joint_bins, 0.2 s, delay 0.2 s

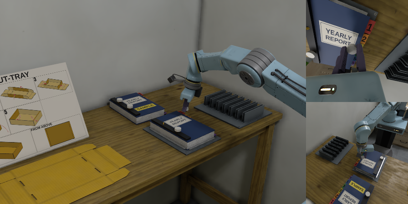R joints -10 66 -34 51 20 75 109, 780 -12 890, 15 9 -98, 50 -87 0, 23. Torso joints 514. Base. Camera -176 1019 1531, 68 -61 -41, -65 -76 3

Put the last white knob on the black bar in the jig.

128 127 128 129 128 127 128 0 128 129 162 128
